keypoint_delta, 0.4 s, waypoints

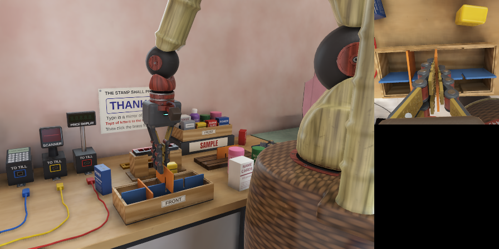R -70 274 701, -3 100 7, 87 -1 50, 3. Camera 1179, 0 22 98, 100 -1 0

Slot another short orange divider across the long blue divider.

R500505499504500502496500498
